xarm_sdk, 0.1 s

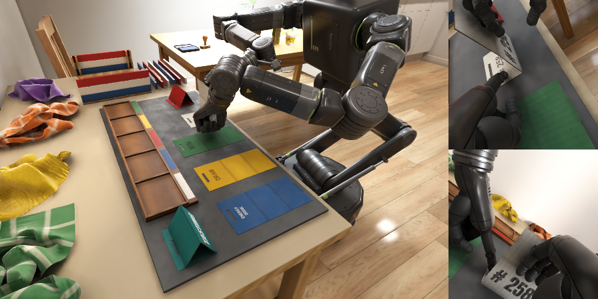R 547 73 807, 46 9 -88, 87 16 47, 34, tips 15 22 125, 21 71 126, 4 71 126, -12 72 122, -28 74 109. L 590 213 746, -6 20 -98, -29 93 21, 0, tips 26 -83 87, 27 -147 92, 5 -40 64, -10 -38 58, -21 -38 54. Base. Camera 787 816 1162, -28 -77 -58, -95 33 2
right.set_servo_cartesian([546.8, 73.1, 807.2, 152.2, -0.1, 100.8])
right.set_gripper_position(300)
right.move_thumb(14.7, 22.3, 124.5)
right.move_index(21.4, 71.0, 125.7)
right.move_middle(4.0, 71.4, 125.7)
right.move_ring(-12.4, 72.0, 121.7)
right.move_little(-27.7, 74.2, 109.2)
left.set_servo_cartesian([590.0, 212.9, 746.3, 167.8, 0.2, -162.6])
left.set_gripper_position(0)
left.move_thumb(26.2, -83.5, 87.0)
left.move_index(27.5, -147.3, 91.8)
left.move_middle(5.4, -40.3, 64.2)
left.move_ring(-9.9, -37.9, 58.3)
left.move_little(-21.2, -37.9, 54.2)
base.move(0.0, 0.0, 0.0)

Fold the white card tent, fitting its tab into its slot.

right.set_servo_cartesian([588.8, 79.7, 816.0, 151.8, 0.0, 100.3])
right.set_gripper_position(303)
right.move_thumb(15.1, 22.8, 124.5)
right.move_middle(4.0, 70.4, 123.7)
right.move_little(-27.6, 74.9, 109.2)
left.set_servo_cartesian([587.9, 216.3, 738.6, 165.1, 0.2, -162.4])
left.move_thumb(26.5, -83.3, 87.0)
left.move_index(25.5, -136.3, 104.8)
left.move_ring(-10.2, -37.2, 59.1)
left.move_little(-20.9, -38.0, 54.1)
